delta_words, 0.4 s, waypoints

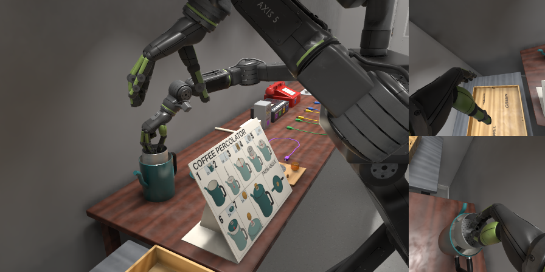R -188 479 1047, -4 100 -1, -91 -4 -42, 7, tips 15 36 124, 24 56 126, 6 60 125, -10 43 56, -22 42 51. L -64 157 569, 0 100 0, 100 0 -6, 96, tips 15 12 123, 21 -106 124, 4 -106 125, -13 -107 122, -28 -104 102. Base. Camera 1441, -1 38 92, 100 3 0

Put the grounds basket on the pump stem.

R down 45 tipaway 0 close 7t501510497i499494498m500495498r500500500l501500500 L right 0 B500500500
